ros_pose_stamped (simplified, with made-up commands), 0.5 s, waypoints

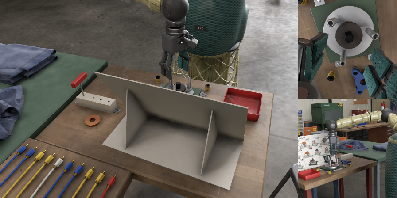R 736 29 128, 0 0 -100, 85 -52 0, 70. Camera 1534 289 658, -71 -34 -62, -38 92 -7
pose: {position: {x: 0.7363, y: 0.0295, z: 0.1281}, orientation: {x: 0.872, y: 0.490, z: 0.001, w: 0.002}}
gripper: {position: 0.0695}

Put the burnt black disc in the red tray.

pose: {position: {x: 0.7354, y: 0.0293, z: 0.0629}, orientation: {x: 0.872, y: 0.490, z: 0.000, w: 0.003}}
